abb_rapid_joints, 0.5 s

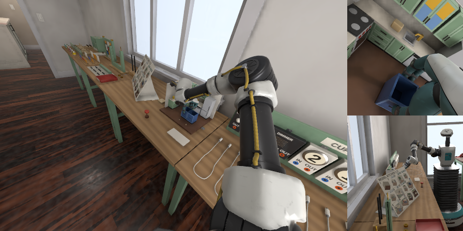R joints -28 127 90 82 -60 118, 498 -622 75, 2 0 -100, -2 -100 0, 45, tips 15 16 124, 23 76 125, 6 76 125, -10 42 56, -22 41 51. Torso joints 199. Base. Head -45 30. Camera 146 -69 503, 51 -61 -60, -70 -71 13
MoveAbsJ [-28.4,126.7,90.4,81.8,-59.9,118.0], vmax, fine, tool0;
g_MoveTo 44.6;
Set_thumb [14.5,16.2,124.3];
Set_index [23.4,75.6,125.4];
Set_middle [6.5,75.9,125.3];
Set_ring [-10.4,42.3,55.9];
Set_little [-21.9,41.4,50.8];
Set_torso [198.9];
Set_base [0.0,0.0,0.0];
Set_head [-45.1,30.0];

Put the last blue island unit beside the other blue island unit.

MoveAbsJ [-28.4,126.7,90.5,81.8,-59.9,118.1], vmax, fine, tool0;
g_MoveTo 61.8;
Set_thumb [15.1,8.0,124.3];
Set_index [23.4,84.8,125.5];
Set_middle [6.6,85.1,125.5];
Set_ring [-9.4,39.3,58.9];
Set_little [-20.9,38.4,53.8];
